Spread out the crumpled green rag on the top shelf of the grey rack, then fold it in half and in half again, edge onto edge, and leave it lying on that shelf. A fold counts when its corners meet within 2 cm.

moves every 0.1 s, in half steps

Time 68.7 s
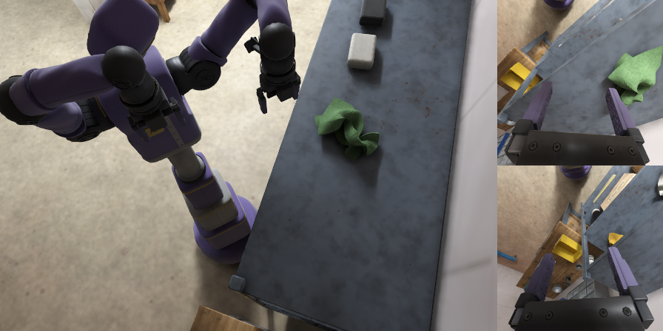C565 R443643338500600500590500543068e389611338 L502661363500600500590500543068e493627417

R495500503 L496498502
R495494503e507506483 L496494502
R496482502e514506460 L495482503e505486497
R496468500e520500450 L494466501e507472497
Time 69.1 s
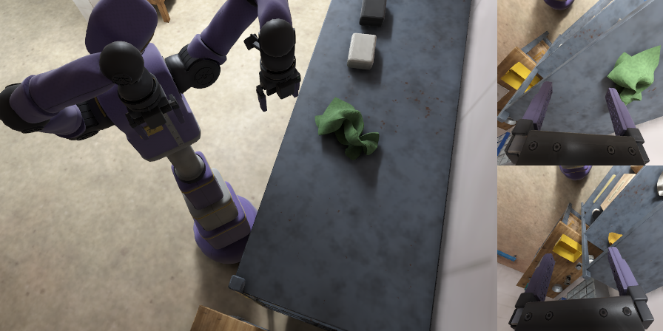C565 R443640338500600500590500543068e390612334 L502658363500600500590501543068e494625417

R496454500e526494457 L496454500e505462496
R496446502e530490470 L496446502e502458495
R495452503e525484479 L495450503e502460495
R495460504e521482483 L495458504e503462496
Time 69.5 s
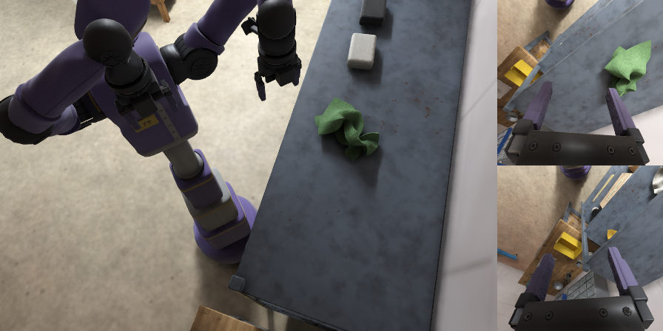C565 R444630337500600500590500543068e395609327 L502648362500600500590500543068e494616416

R495462504e516478488 L495462504e503462496
R495462503e510472493 L496462502e504462494
R494470501e504468494 L496468500e506466495
R494484501e501478493 L494482501e508476498
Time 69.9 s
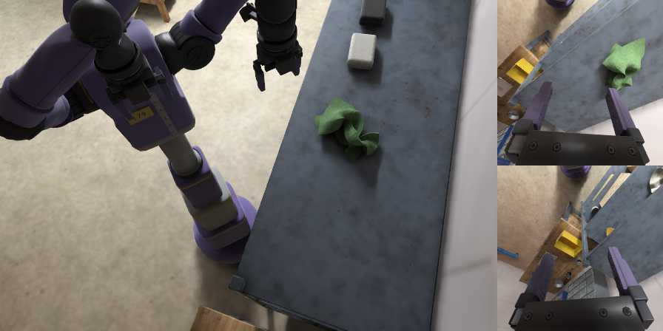C565 R443622338500600500590500543068e396603325 L502640363500600500590500543068e495608416

hold
hold
hold
hold
